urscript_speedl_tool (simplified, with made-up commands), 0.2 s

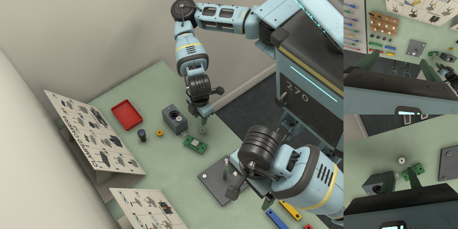R 12 1103 711, 0 100 0, 58 0 -82, 36. L 120 803 305, 0 100 0, -58 0 81, 110. Base. Camera 1208, -8 83 55, 100 9 0

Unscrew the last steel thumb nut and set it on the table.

right: speedl(in_tool([-0.036, -0.037, -0.166, 0.00, -0.02, 1.79]), a=5)
right: rq_move(171)
left: speedl(in_tool([0.000, 0.000, 0.000, 0.00, 0.00, 0.00]), a=5)
left: rq_move(0)
set_base([0.000, 0.000, 0.00])
